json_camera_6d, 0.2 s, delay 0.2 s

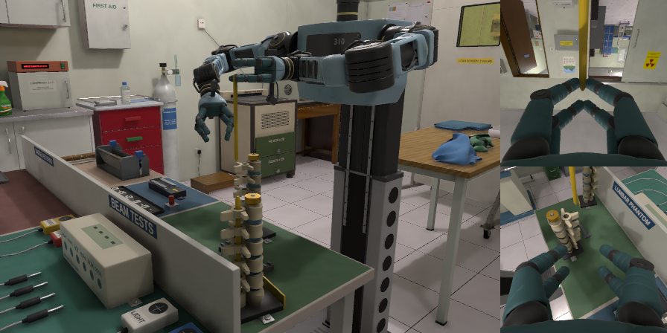R -94 -94 1157, 19 86 -48, -97 7 -24, 44, tips 18 -30 131, 19 30 131, -19 30 131, -19 -30 131. L -30 -229 966, -78 17 -61, 63 21 -75, 4, tips 19 9 131, 19 -12 132, -19 -5 130, -19 6 130. Base. Camera 484, 0 -96 -26
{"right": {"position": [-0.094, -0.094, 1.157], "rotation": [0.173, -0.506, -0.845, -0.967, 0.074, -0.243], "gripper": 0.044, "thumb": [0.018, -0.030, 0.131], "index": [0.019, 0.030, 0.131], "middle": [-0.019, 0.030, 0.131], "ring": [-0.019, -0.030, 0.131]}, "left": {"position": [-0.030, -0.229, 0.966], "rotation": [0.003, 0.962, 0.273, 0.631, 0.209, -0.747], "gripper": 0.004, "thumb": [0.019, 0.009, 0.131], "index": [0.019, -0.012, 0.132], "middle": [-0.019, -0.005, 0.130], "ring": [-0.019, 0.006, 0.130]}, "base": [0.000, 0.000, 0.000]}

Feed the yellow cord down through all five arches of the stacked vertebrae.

{"right": {"position": [-0.094, -0.094, 1.156], "rotation": [0.173, -0.506, -0.845, -0.967, 0.075, -0.243], "gripper": 0.044, "thumb": [0.018, -0.030, 0.131], "index": [0.019, 0.031, 0.131], "middle": [-0.019, 0.030, 0.131], "ring": [-0.019, -0.030, 0.131]}, "left": {"position": [-0.015, -0.235, 0.994], "rotation": [-0.001, 0.963, 0.270, 0.635, 0.209, -0.744], "gripper": 0.000, "thumb": [0.019, -0.003, 0.125], "index": [0.019, 0.007, 0.123], "middle": [-0.019, 0.007, 0.123], "ring": [-0.019, -0.007, 0.123]}, "base": [0.000, 0.000, 0.000]}
